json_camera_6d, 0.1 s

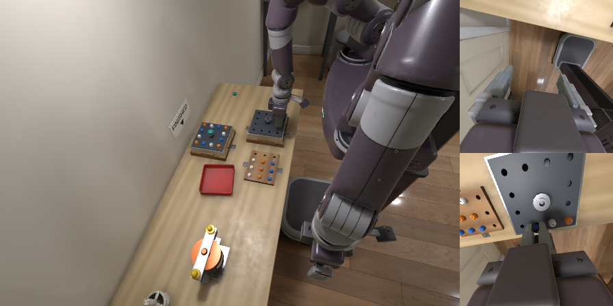R 207 -129 949, 12 58 81, 29 -80 53, 14. L 195 216 505, 12 59 80, 28 -79 55, 94. Base. Camera 800, -12 -58 -80
{"right": {"position": [0.207, -0.129, 0.949], "rotation": [-0.949, -0.173, 0.263, 0.292, -0.795, 0.531], "gripper": 0.014}, "left": {"position": [0.195, 0.216, 0.505], "rotation": [-0.954, -0.156, 0.256, 0.277, -0.790, 0.547], "gripper": 0.094}, "base": [0.000, 0.000, 0.000]}

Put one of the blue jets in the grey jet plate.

{"right": {"position": [0.207, -0.128, 0.950], "rotation": [-0.949, -0.174, 0.262, 0.292, -0.795, 0.532], "gripper": 0.000}, "left": {"position": [0.195, 0.216, 0.505], "rotation": [-0.954, -0.156, 0.257, 0.277, -0.790, 0.547], "gripper": 0.094}, "base": [0.000, 0.000, 0.000]}
